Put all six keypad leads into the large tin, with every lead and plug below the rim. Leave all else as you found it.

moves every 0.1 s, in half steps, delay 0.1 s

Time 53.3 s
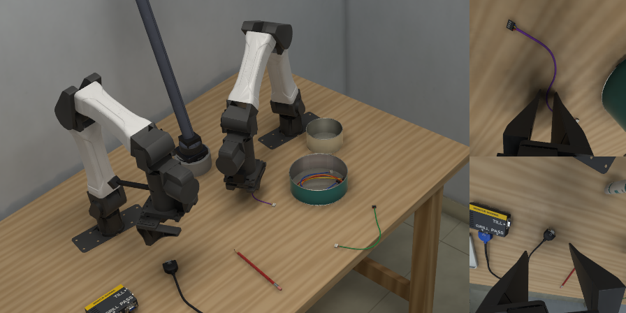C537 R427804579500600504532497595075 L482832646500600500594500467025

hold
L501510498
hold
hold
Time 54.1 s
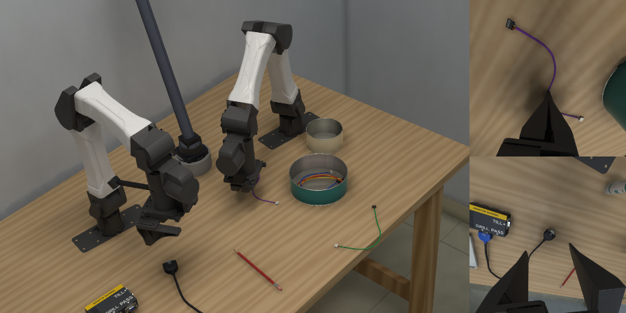C537 R427804579500600504532497595075 L482832646499600500594501467000

L507470498496510499500
L512450493496516501500
L520430489494522500500
L529416486494528498500
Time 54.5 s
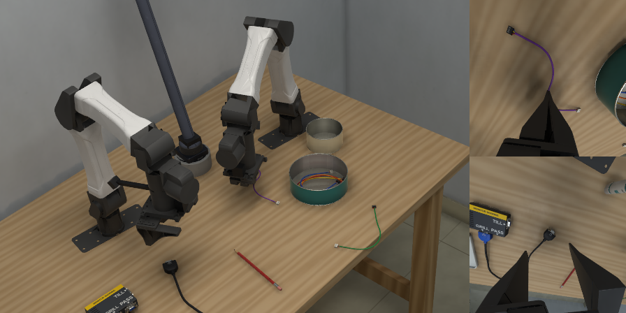C537 R427804579500600504532497595075 L484823645499600498591500458000

L540404485492534498500
L547400483490538497500
L556400481491540495500
L565406478491540495500
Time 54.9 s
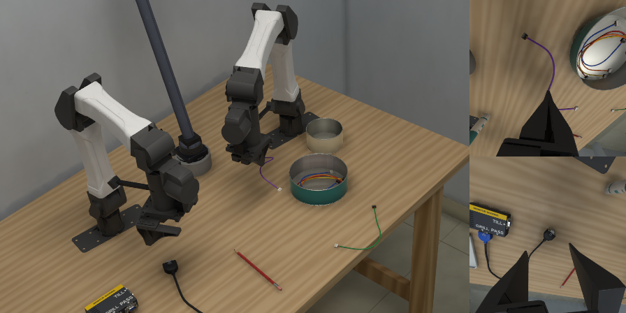C537 R427804579500600504532497595075 L493805641500600492579495439000

L574420476493542494500
L579436474493540494500
L584454471496538493500
L586470470498536493500
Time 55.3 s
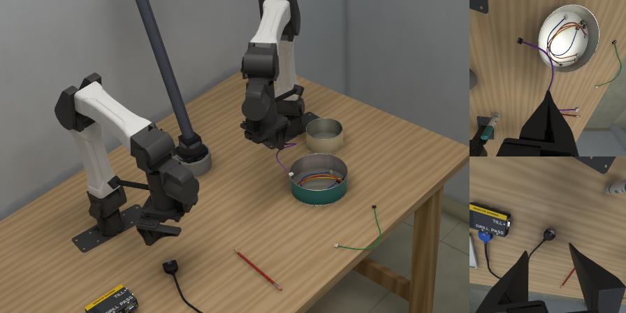C537 R427804579500600504532497595075 L507793636501599488560489421000

L579484474498532493500
L567494478499524496500
L549498483501518498500
L533500487501512498500
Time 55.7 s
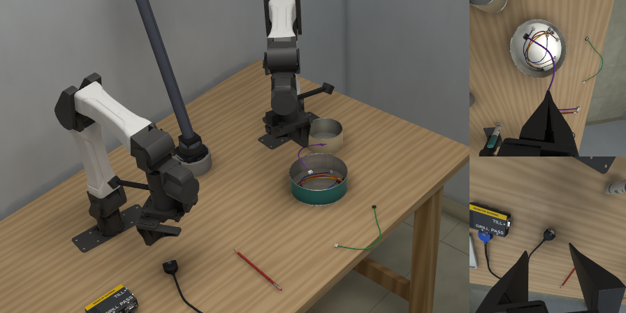C537 R427804579500600504532497595075 L520791632502599487545487412000

L519500493
hold
hold
hold
